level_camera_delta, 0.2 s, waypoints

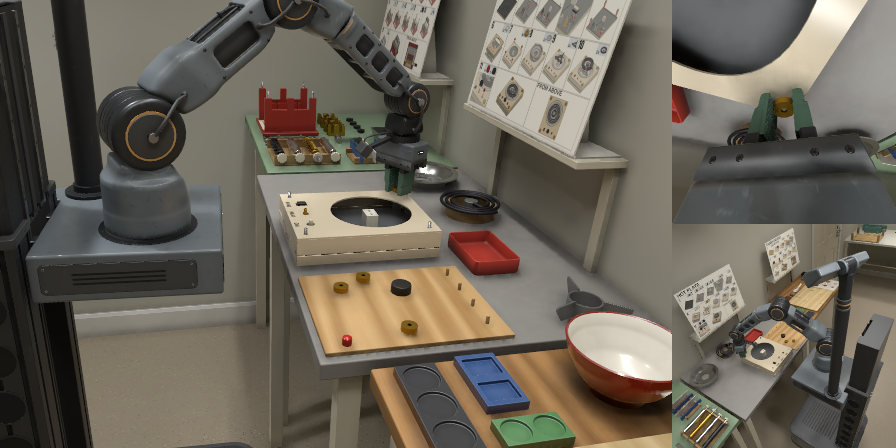R 152 428 1207, 0 100 0, -70 0 71, 22. Base. Camera 501, 2 40 92, 100 -5 0

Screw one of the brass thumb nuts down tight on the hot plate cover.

R500498500500500500509 B500500500
